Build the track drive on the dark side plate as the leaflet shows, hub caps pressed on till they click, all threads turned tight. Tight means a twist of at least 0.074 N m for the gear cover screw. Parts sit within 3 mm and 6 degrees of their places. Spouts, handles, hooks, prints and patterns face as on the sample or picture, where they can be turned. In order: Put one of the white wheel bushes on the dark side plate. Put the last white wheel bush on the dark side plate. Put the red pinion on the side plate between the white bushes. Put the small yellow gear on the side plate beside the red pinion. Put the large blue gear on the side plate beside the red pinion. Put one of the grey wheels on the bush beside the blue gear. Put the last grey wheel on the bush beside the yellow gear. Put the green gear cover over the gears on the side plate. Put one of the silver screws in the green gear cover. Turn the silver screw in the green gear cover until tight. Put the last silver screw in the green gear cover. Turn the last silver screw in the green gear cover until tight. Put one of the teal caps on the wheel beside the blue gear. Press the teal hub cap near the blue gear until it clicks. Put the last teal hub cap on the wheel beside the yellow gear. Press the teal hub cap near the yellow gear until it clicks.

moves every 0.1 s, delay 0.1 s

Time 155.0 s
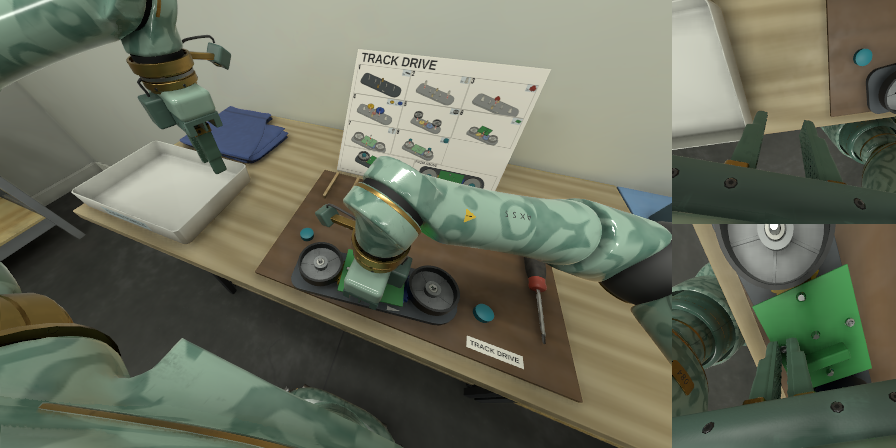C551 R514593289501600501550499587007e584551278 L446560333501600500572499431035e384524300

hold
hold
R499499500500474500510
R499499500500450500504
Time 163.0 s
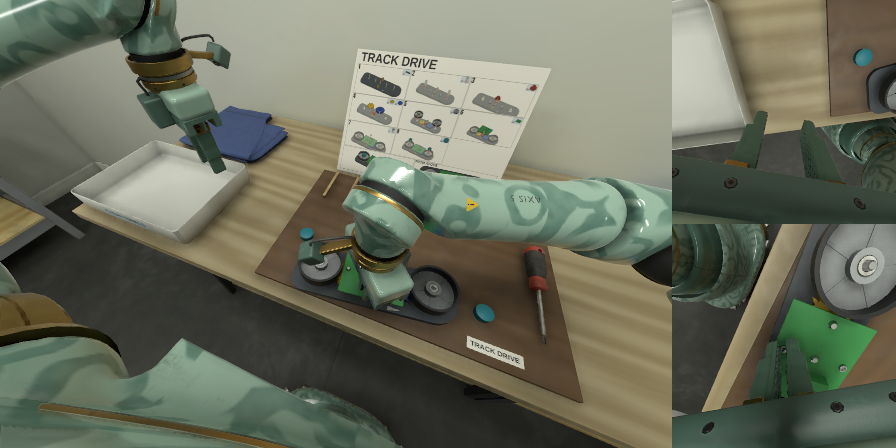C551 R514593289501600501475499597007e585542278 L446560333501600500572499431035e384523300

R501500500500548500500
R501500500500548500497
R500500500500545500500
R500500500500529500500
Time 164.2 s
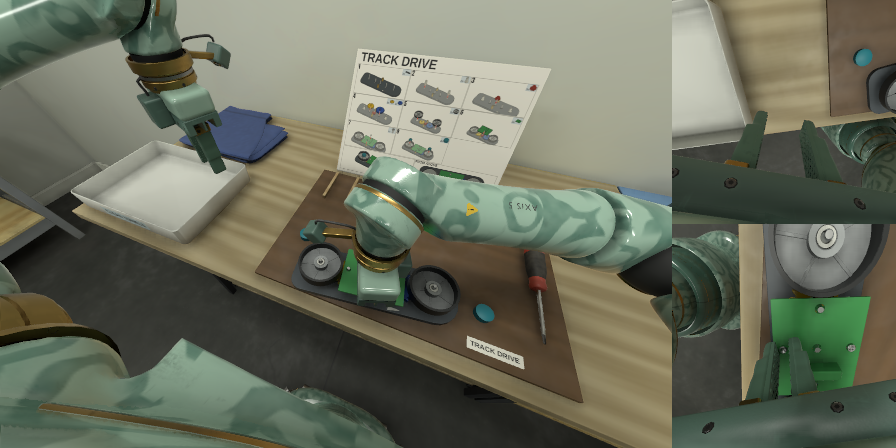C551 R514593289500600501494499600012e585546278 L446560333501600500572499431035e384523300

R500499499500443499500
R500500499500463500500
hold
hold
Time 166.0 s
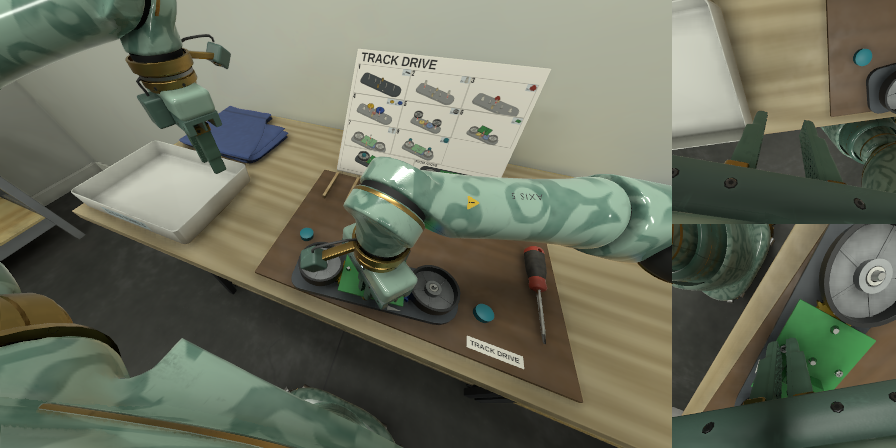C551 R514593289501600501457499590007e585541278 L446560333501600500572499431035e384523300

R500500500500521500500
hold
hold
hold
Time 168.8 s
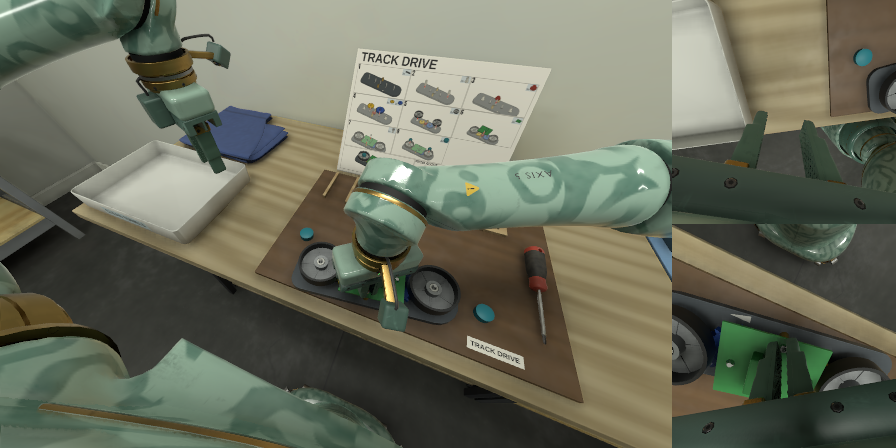C551 R515593289501600501401501484007e585530278 L446560333501600500572499431035e384523300

R500499500500562501497
R500499500500561500505
R500499500500561500500
R500499500500562500500
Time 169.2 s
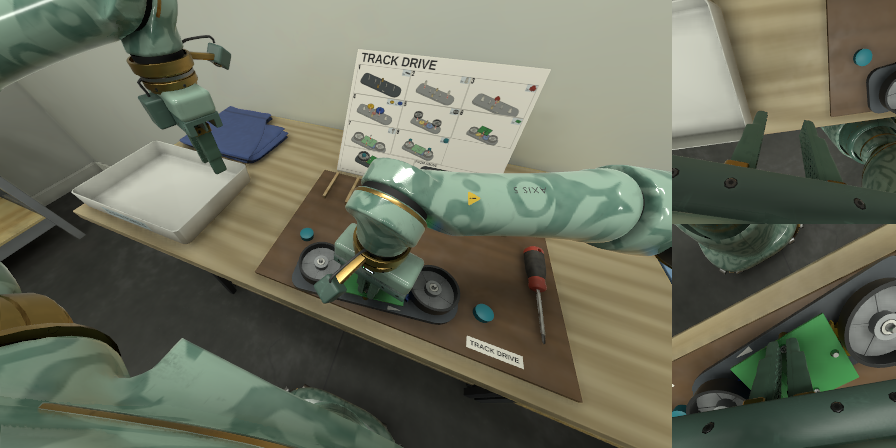C551 R515593289500600501425500566007e586538278 L446560333501600500572499431035e384524300

R500499500500562500500
R499499500500561500500
R499500500501561501500
R499500500501558501500
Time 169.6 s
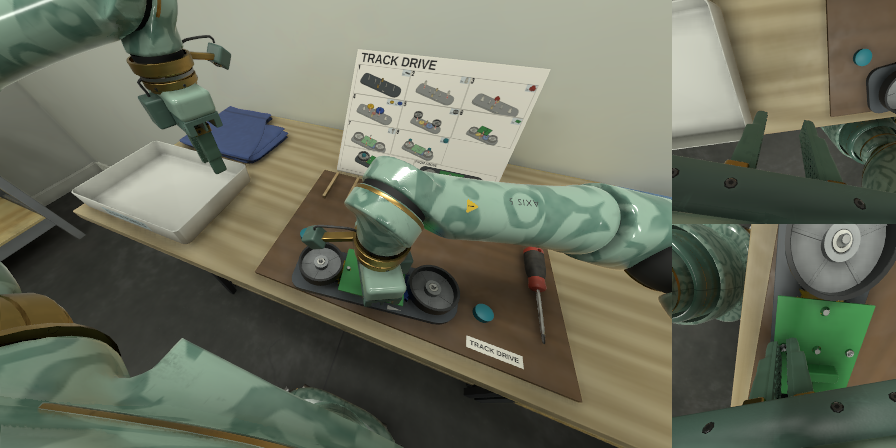C551 R515593289501600501504499600007e585545278 L446560333501600500572499431035e384524300

R499500500500537501500
R499500500500514500500
R500500500
R500500500500500500500
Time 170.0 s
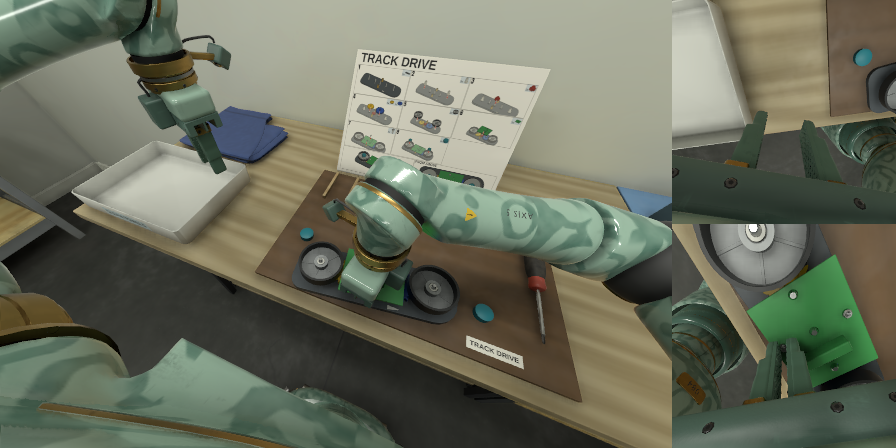C551 R514593289501600501556499583007e584550278 L446560333501600500572499431035e384524300

R500500500500496500510
R500500500500476500505
R500500499500454500500
R500499499500442500500
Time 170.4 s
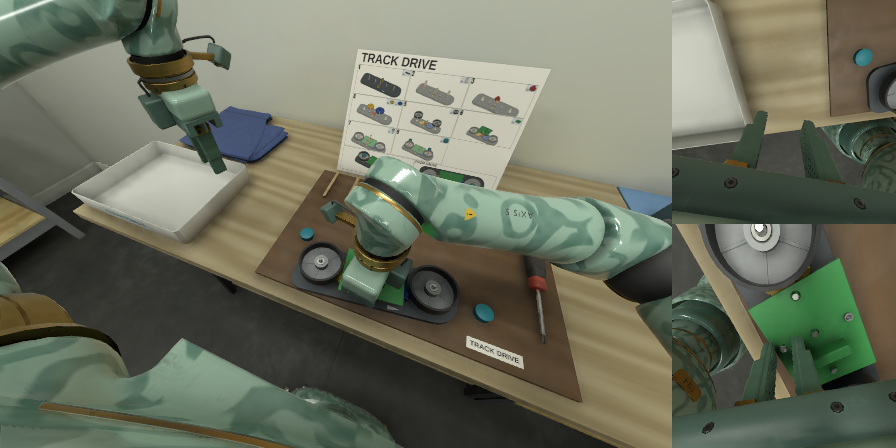C551 R515593289501600501545499589012e585549278 L446560333501600500572499431035e384524300

R500499499500440499500e501483502
R499499500500440499500
R499500499500444500500
R500500499500464500500
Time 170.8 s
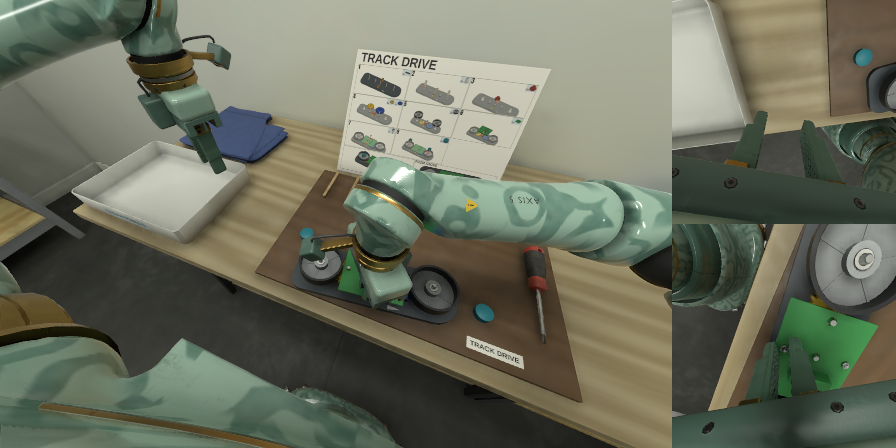C551 R514593289501600501463500593012e585541278 L446560333501600500572499431035e384524300

hold
R500499500500498500500
R500499500
hold
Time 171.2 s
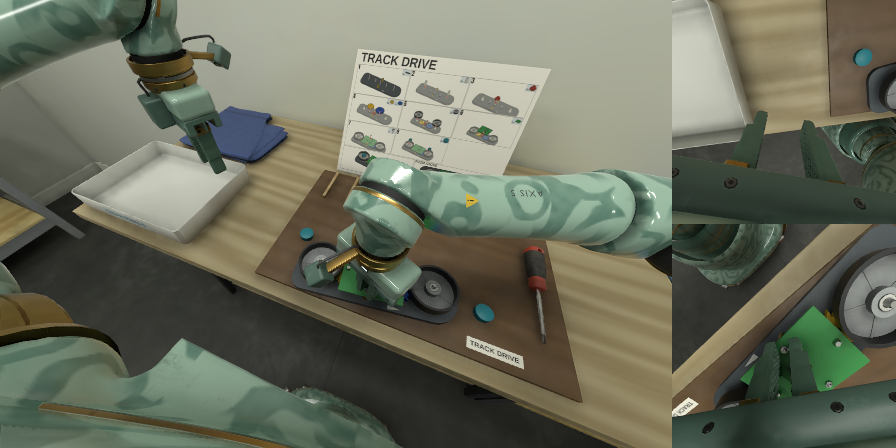C551 R514593289501600501435500576012e585539278 L446560333501600500572499431035e384523300

R500500499500500500488
hold
hold
hold
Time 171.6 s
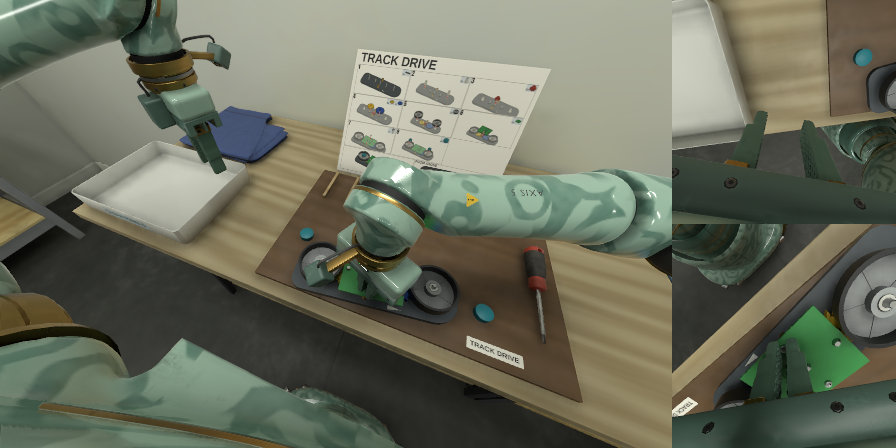C551 R514593289501600501435500576007e585539278 L446560333501600500572499431035e384524300

R500500499500503500500
R500500500500515500500
R500499500500526501500
R500499500500520501500
R500499500500508500500
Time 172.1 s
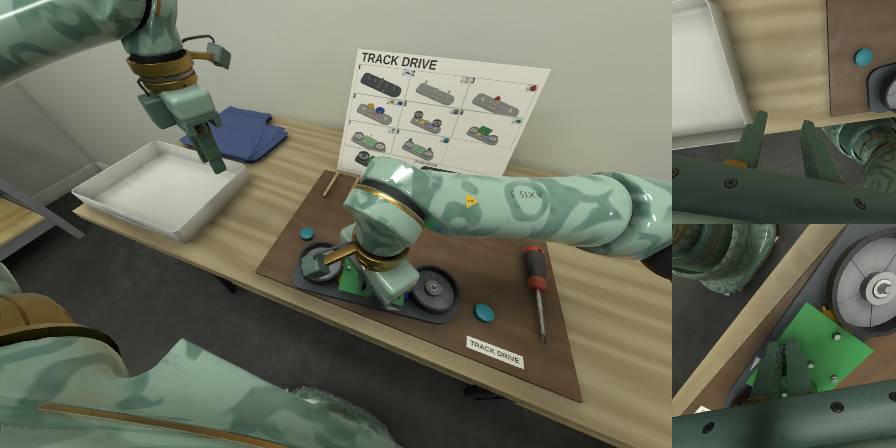C551 R514593289501600501451500587007e585540278 L446560333501600500572499431035e384524300

hold
hold
R500499500501515500500
R500500500501527500500
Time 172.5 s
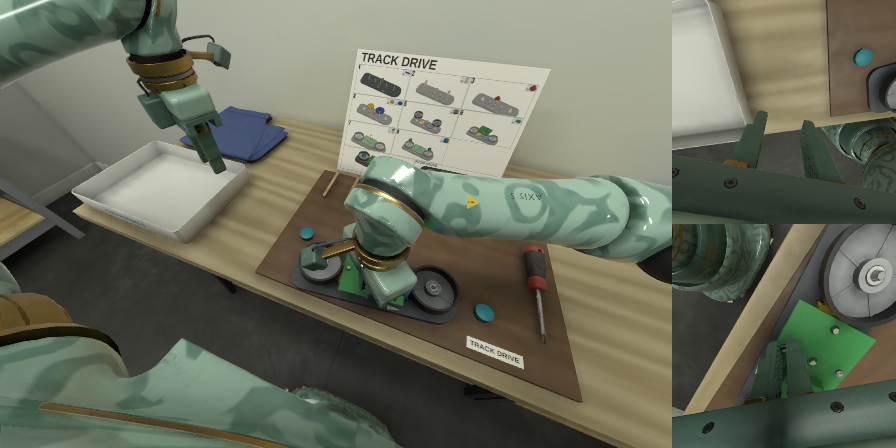C551 R514593289501600501457500590007e585541278 L446560333501600500572499431035e384524300

R500500500500522500500
hold
hold
hold
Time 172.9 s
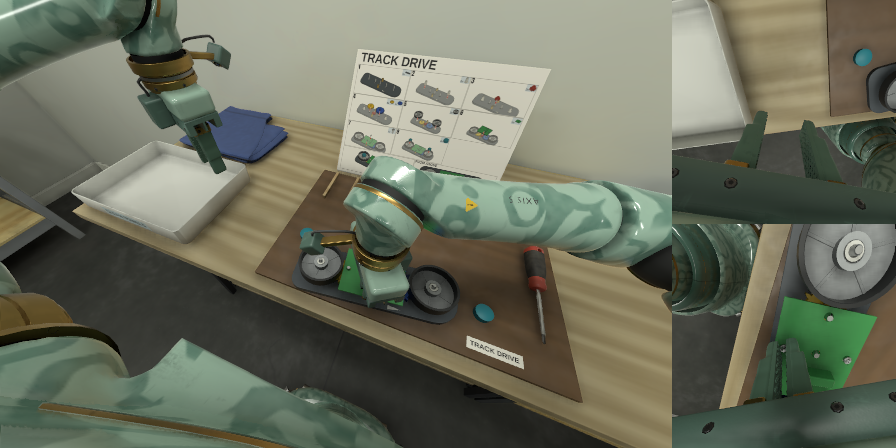C551 R514593289501600501483499598006e585543278 L446560333501600500572499431035e384524300

R500500500501514501500
R500500500501527501500
R500500500500522500500
hold
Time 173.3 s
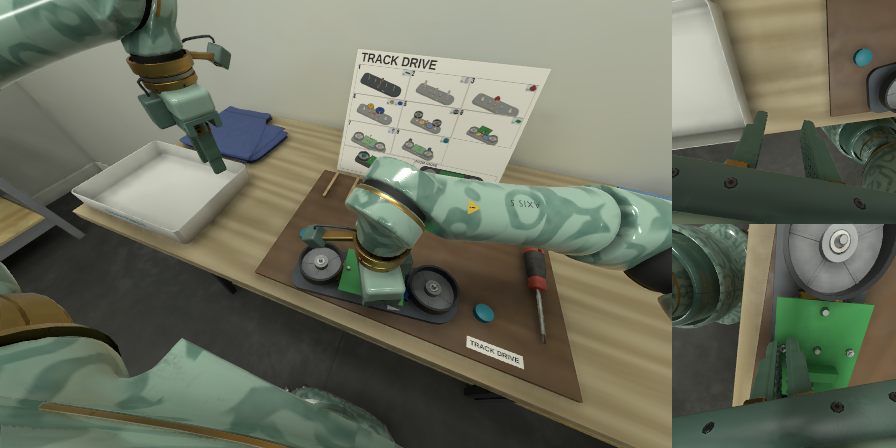C551 R515593290500600501501499600006e585545278 L446560333501600500572499431035e384524300

R500500500500501500500
hold
R500500500500502500500
R500500500500514500500
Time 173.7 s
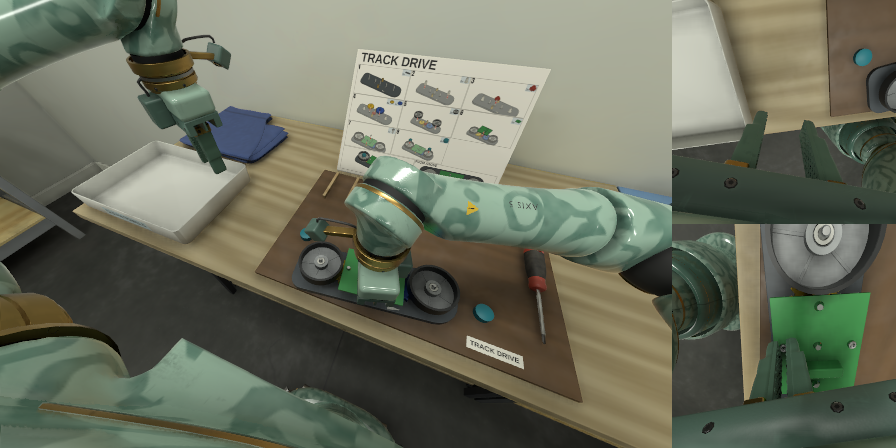C551 R515593289501600501509499600007e585546278 L446560333501600500572499431035e384524300

R499500500500525500500
R499500500501520500500
R499500500501509500500
hold
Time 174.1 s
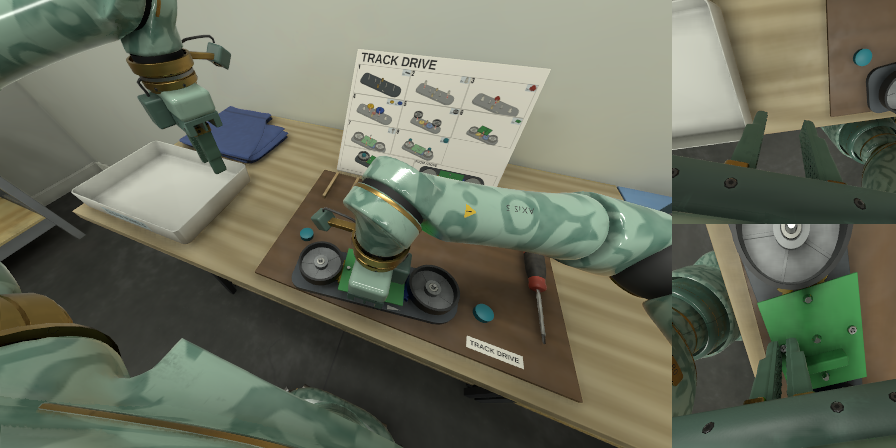C551 R514593289501600501533498594007e585548278 L446560333501600500572499431035e384524300

hold
R500500500500514501500
R500499501500526501500
R500499501500521500500
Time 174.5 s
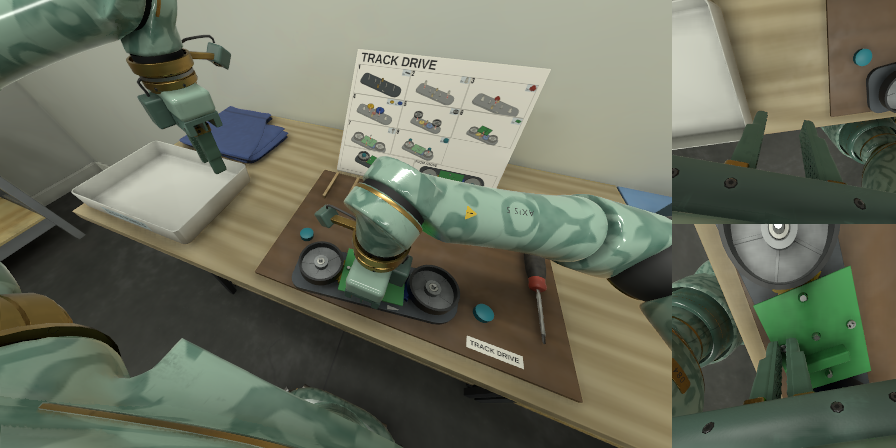C551 R515593289500600501546499589007e585549278 L446560333501600500572499431035e384523300

R500500500500509500500
hold
hold
R500500500500475500510
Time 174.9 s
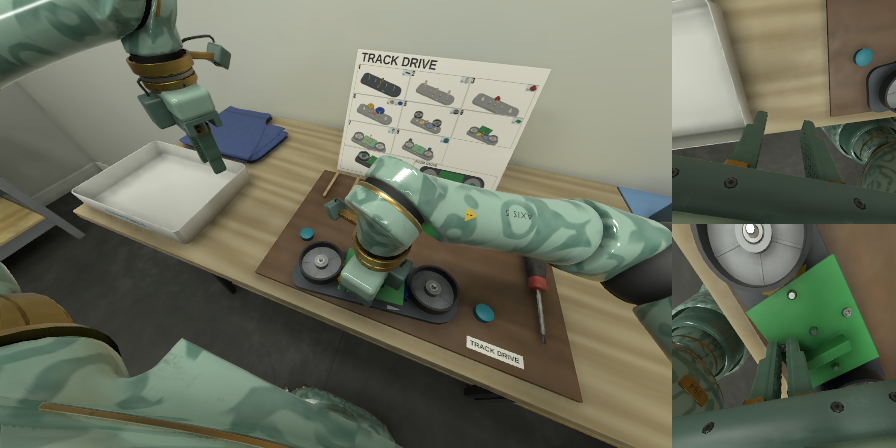C551 R514593290500600501558499582007e584551277 L446560333501600500572499431035e384524300

R499500500500450499505
R500499500500439499500
R500499500500439500500
R500499499500439500500
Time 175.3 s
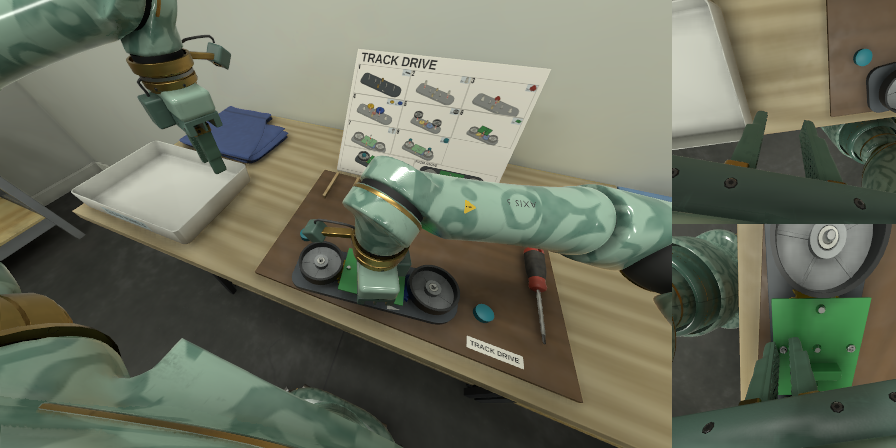C551 R514593290501600501495499600012e585545278 L446560333501600500572499431035e384523300

R500500499500442500500
R500499499500462500500
hold
hold
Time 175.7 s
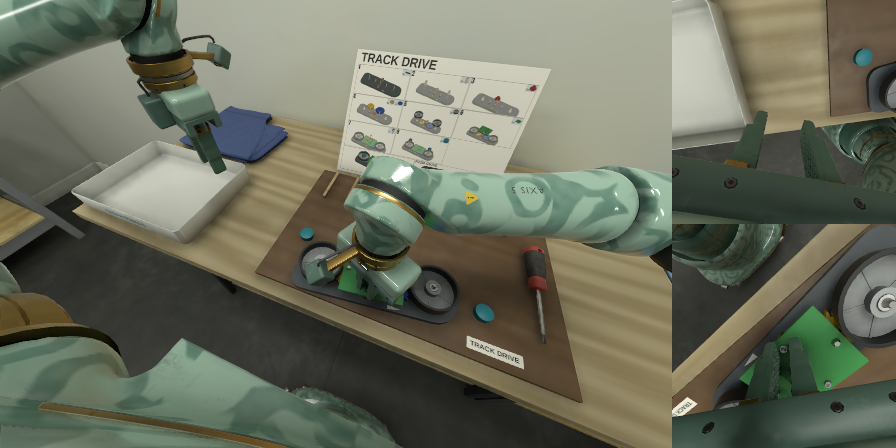C551 R514593290500600501434500575012e585538278 L446560333501600500572499431035e384524300

hold
R500500500500500500488
hold
hold
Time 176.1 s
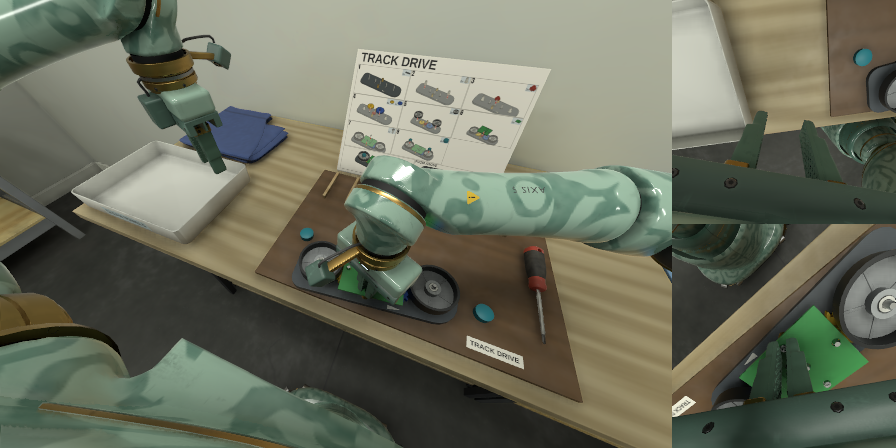C551 R514593290500600501434500575007e586537278 L446560333501600500572499431035e384524300

hold
R500500500500508500500
R500500500500522500500
R500500500501525500500
R500500500501514500500
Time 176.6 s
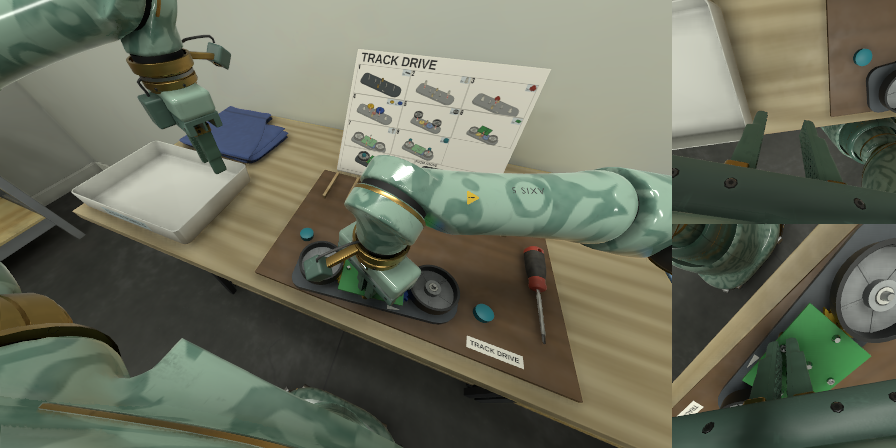C551 R514593290500600501445500583007e585539278 L446560333501600500572499431035e384524300

R500500499500504500500
hold
hold
hold
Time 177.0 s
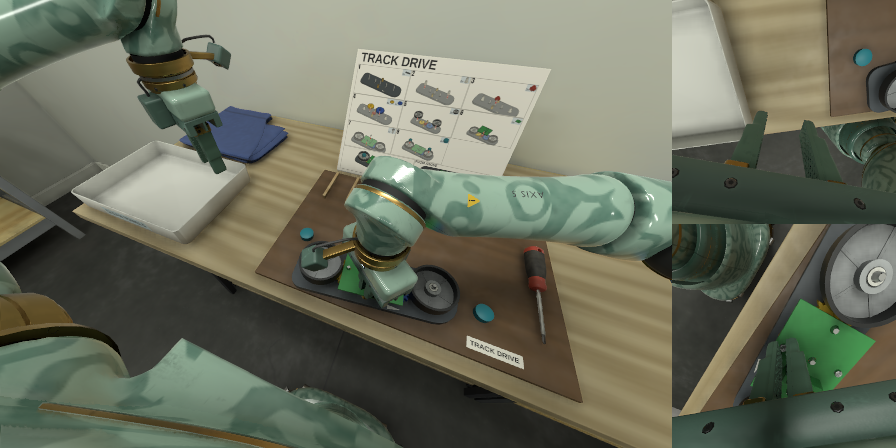C551 R515593290501600501456499590007e586540278 L446560333501600500572499431035e384524300

hold
hold
R500501499
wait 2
R500501499500515500500e499509500
R500501499500527500500
R500501499500521500500
R500501499500509500500
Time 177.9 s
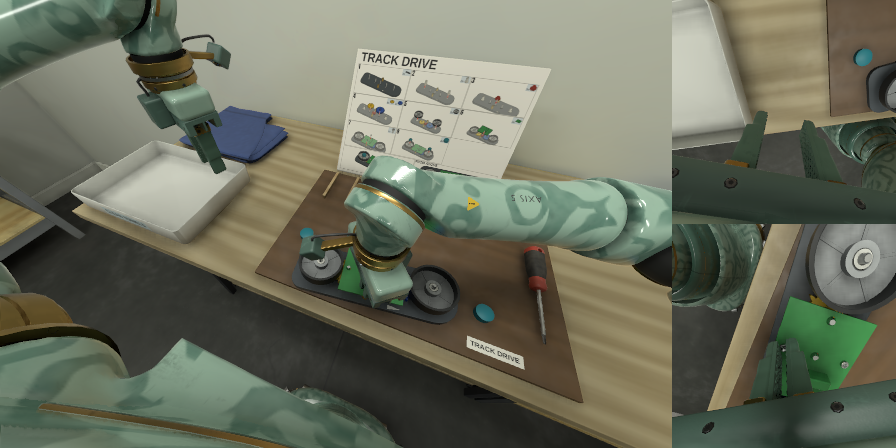C551 R515593290501600501477499597007e585542278 L446560333501600500572499431035e384523300

hold
hold
R500501499500514500500
R500501499500527501500
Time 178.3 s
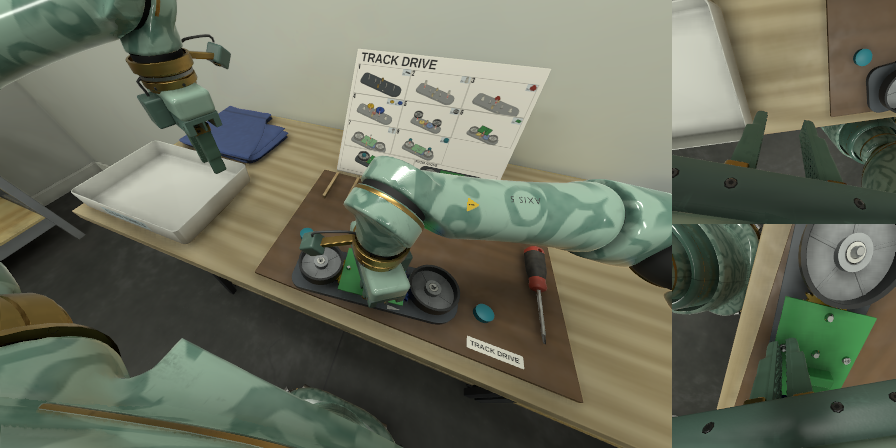C551 R515593290501600501482499598006e585543278 L446560333501600500572499431035e384523300

R500501499500522501500
hold
hold
hold
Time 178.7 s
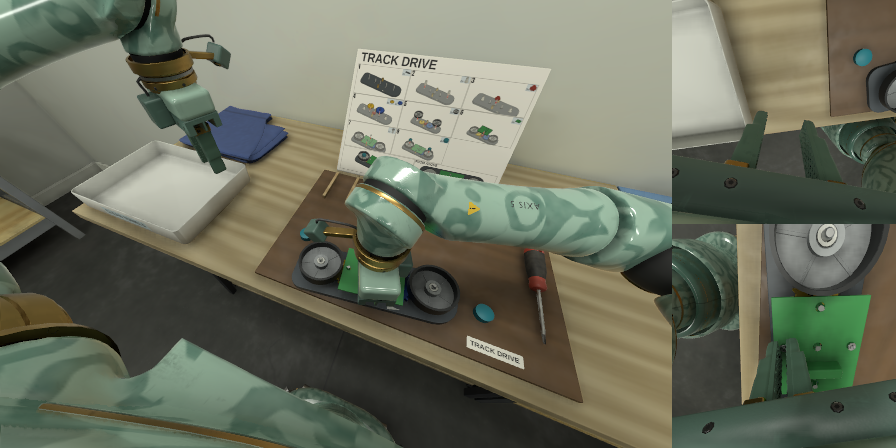C551 R514593290500600502507498600007e585545278 L446560333501600500572499431035e384523300

R500501500499515500500
R499501500499527500500
R499501500500522500500
hold
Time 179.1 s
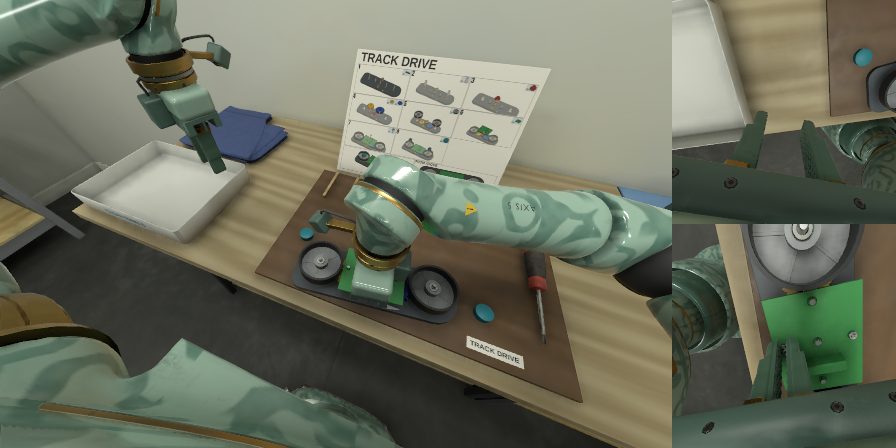C551 R514593290501600501529499596007e585547278 L446560333501600500572499431035e384523300

hold
hold
R500500500500515500500
R500500500500527500500
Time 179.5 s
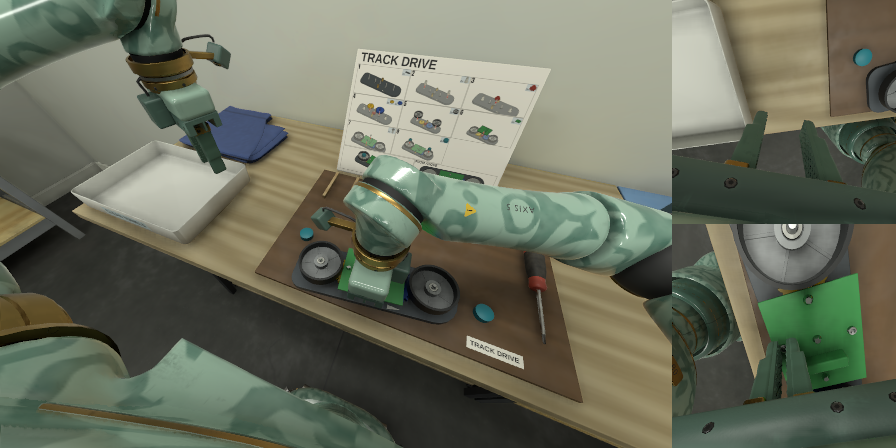C551 R514593290501600501534499594007e585548278 L446560333501600500572499431035e384523300

R500500500500522500500
hold
hold
hold
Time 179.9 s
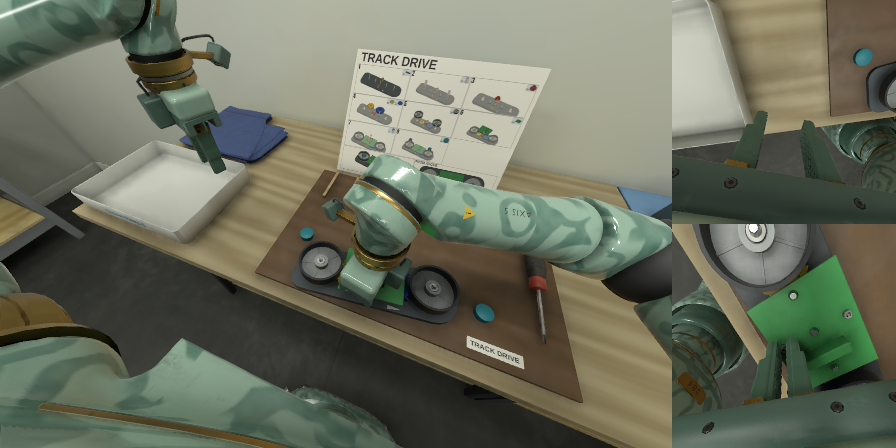C551 R514593290501600501556499583007e584550278 L446560333501600500572499431035e384523300

R500500500500476500510
R499500500500452500505
R500500500500441500500
R500499499500440500500
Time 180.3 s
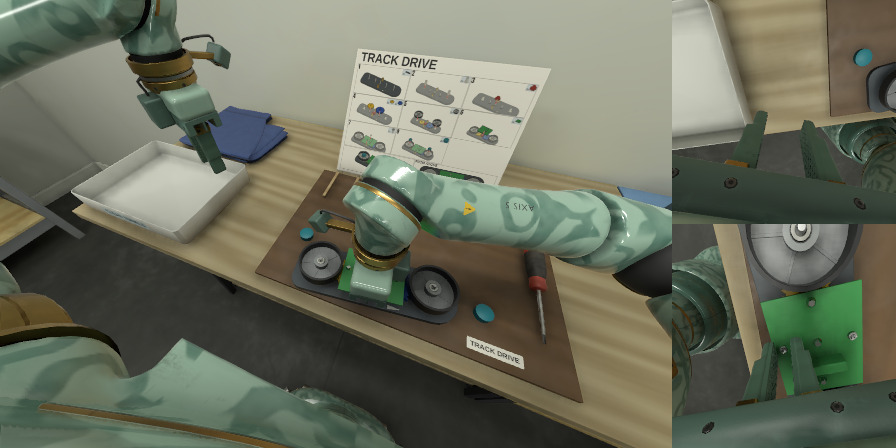C551 R514593290501600501516499599012e585547278 L446560333501600500572499431035e384523300

R500499499500440500500
R500500499500444500500
R500500500500464500500
hold
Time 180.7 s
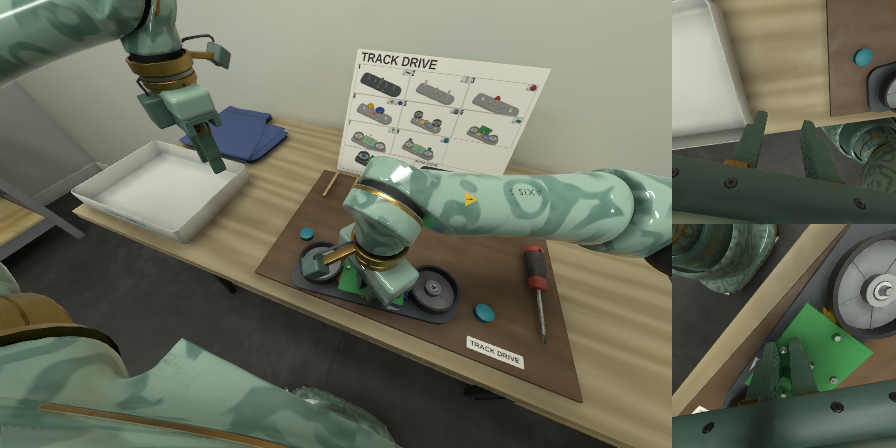C551 R514593290501600501439500580012e585539279 L446560333501600500572499431035e384523300

hold
hold
R500499499500500500488
hold
